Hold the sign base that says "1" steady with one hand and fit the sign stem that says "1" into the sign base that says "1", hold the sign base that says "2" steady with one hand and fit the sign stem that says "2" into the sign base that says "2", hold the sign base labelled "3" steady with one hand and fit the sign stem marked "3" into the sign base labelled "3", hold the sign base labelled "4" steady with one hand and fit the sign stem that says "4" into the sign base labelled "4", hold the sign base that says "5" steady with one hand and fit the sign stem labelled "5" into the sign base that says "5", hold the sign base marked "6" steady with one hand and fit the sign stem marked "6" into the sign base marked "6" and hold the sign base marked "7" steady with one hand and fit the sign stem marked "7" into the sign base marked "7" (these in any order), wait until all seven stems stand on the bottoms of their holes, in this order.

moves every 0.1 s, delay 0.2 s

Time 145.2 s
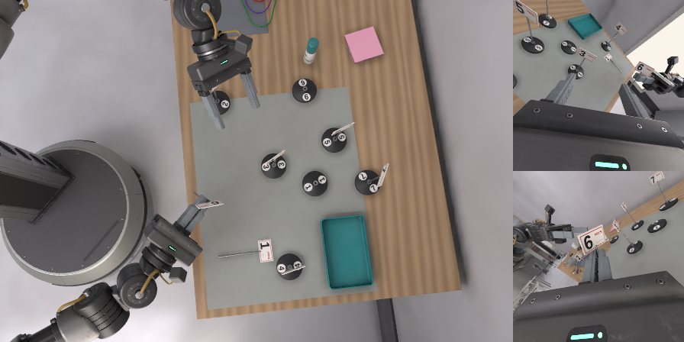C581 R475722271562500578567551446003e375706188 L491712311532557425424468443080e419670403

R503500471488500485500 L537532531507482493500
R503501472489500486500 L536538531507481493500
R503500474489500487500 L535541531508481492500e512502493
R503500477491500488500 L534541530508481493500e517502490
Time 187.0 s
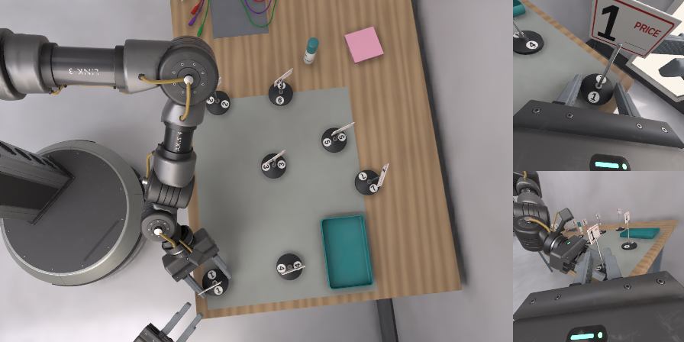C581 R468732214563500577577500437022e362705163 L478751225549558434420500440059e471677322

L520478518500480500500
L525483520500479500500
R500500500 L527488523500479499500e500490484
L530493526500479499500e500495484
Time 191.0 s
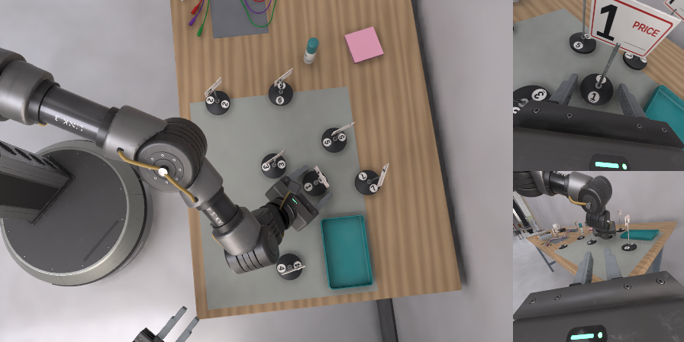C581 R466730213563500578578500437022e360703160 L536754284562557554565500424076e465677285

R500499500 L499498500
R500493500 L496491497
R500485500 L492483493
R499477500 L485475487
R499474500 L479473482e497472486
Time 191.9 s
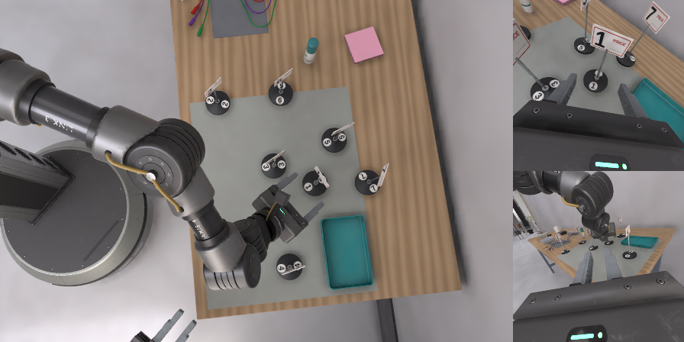C581 R466720213563500578578500437022e359697155 L528743277563557553565499424076e465667282

R501500501
hold
hold
hold
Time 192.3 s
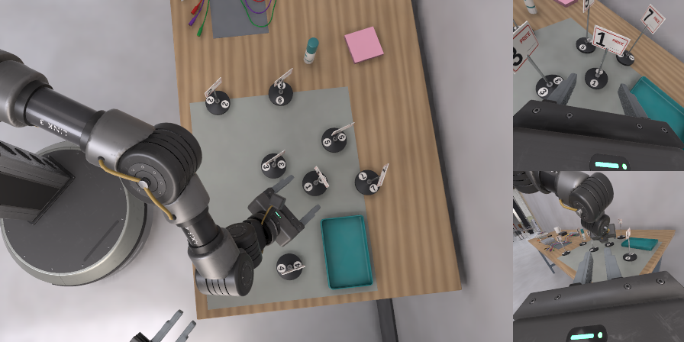C581 R466718213563500578578500437022e359695154 L526742276562557554565500424076e464663279

hold
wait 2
R499500499
hold
hold
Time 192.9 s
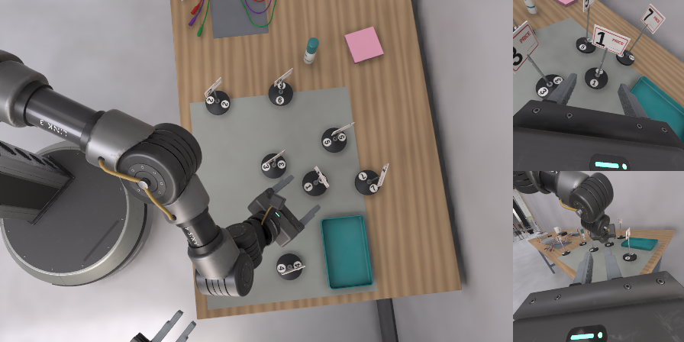C581 R466718213563500578578500437022e359695154 L526742276562557554565500424076e464663279

hold
hold
hold
hold
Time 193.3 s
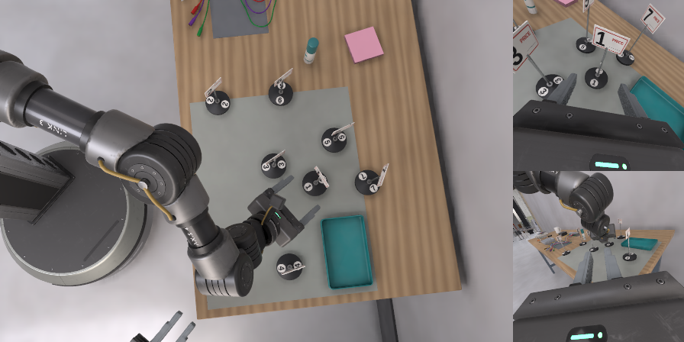C581 R466718213563500578578500437022e359695154 L526742276562557554565500424076e464663279

hold
hold
hold
hold
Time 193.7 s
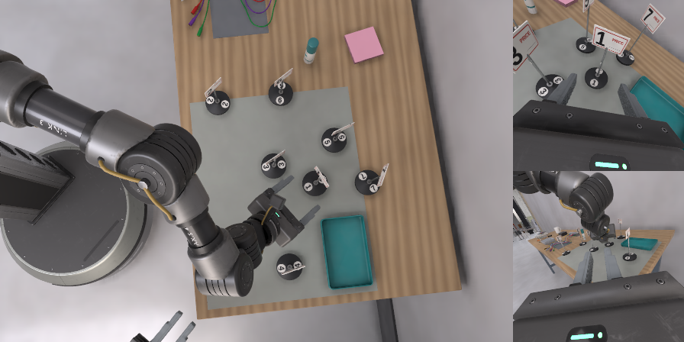C581 R466718213563500578578500437022e359695154 L526742276562557554565500424076e464663279

hold
hold
hold
hold
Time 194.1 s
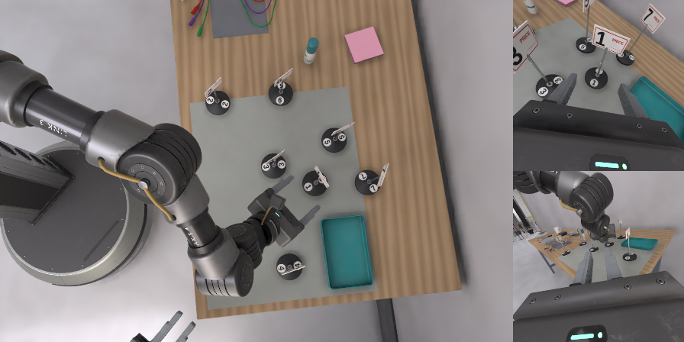C581 R466718213563500578578500437022e359695154 L526742276562557554565500424076e464663279

hold
hold
hold
hold
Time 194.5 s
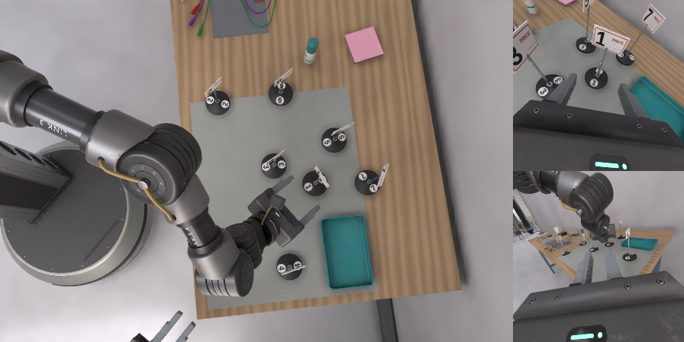C581 R466718213563500578578500437022e359695154 L526742276562557554565500424076e464663279

hold
hold
hold
hold
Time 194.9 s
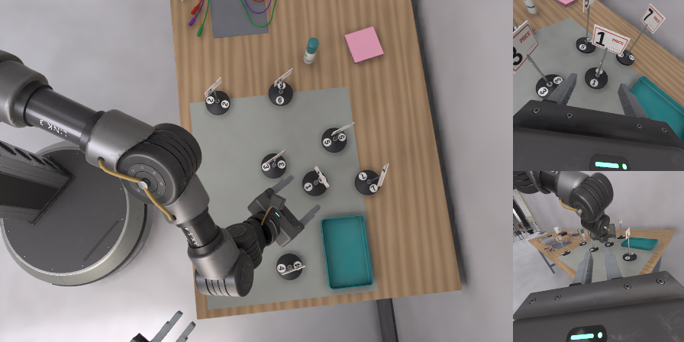C581 R466718213563500578578500437022e359695154 L526742276562557554565500424076e464663279

done
